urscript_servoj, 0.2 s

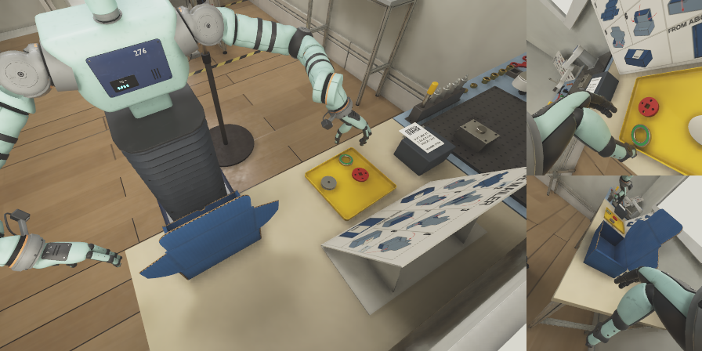R joints 41 56 -16 100 114 -95 -6, 511 -254 900, 0 0 -100, 41 91 0, 81, tips 12 -11 103, 18 89 104, 3 90 105. L joints 31 71 -17 102 75 -112 117, 510 483 887, 0 -1 -100, -54 -84 1, 60, tips 12 -3 104, 18 -75 105, 3 -76 105. Torso joints 209. Base. Camera 859 9 1463, -52 26 -81, 49 87 -4
servoj([0.7080, 0.9777, -0.2723, 1.7372, 1.9876, -1.6543, -0.0970]) # right
rq_move(0) # right
set_thumb([0.012, -0.011, 0.103]) # right
set_index([0.018, 0.089, 0.104]) # right
set_middle([0.003, 0.090, 0.105]) # right
servoj([0.5419, 1.2451, -0.2963, 1.7804, 1.3012, -1.9472, 2.0357]) # left
rq_move(64) # left
set_thumb([0.012, -0.003, 0.104]) # left
set_index([0.018, -0.075, 0.105]) # left
set_middle([0.003, -0.076, 0.105]) # left
set_torso([0.209])
set_base([0.000, 0.000, 0.0000])

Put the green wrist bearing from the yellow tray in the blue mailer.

servoj([0.7073, 0.9785, -0.2718, 1.7381, 1.9882, -1.6543, -0.0969]) # right
set_thumb([0.012, -0.010, 0.104]) # right
servoj([0.5573, 1.2440, -0.3027, 1.7304, 1.3010, -1.9741, 2.0754]) # left
set_thumb([0.013, -0.003, 0.104]) # left
set_index([0.018, -0.075, 0.106]) # left
set_middle([0.004, -0.076, 0.105]) # left
set_base([0.000, 0.000, -0.0001])
